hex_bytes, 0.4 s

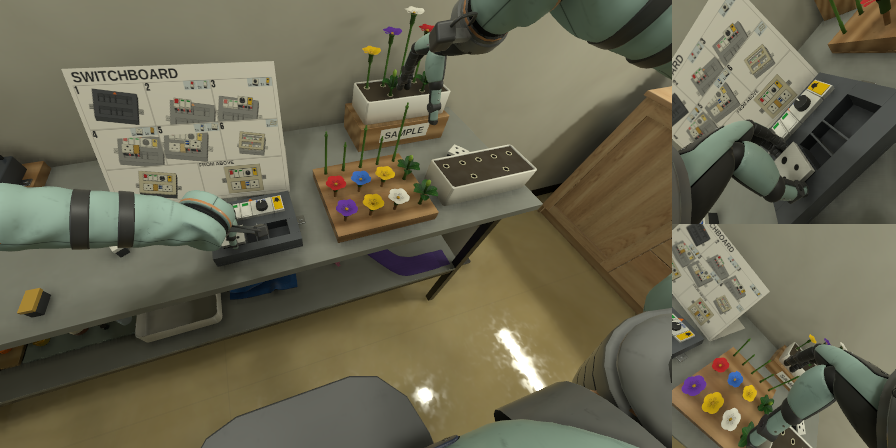R 135 227 409, 0 100 0, -30 0 95, 81, tips 13 -10 103, 18 89 104, 3 90 105. L -200 505 337, -2 100 0, 31 0 -95, 42, tips 13 -12 105, 18 -66 106, 3 -66 105. Base. Camera 552, 3 80 59, 100 -4 0

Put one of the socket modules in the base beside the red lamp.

80080080080080080000080080080080080080080080080080280C7AE8008008005AF7FB8538038017B58027FF7B8802800800800
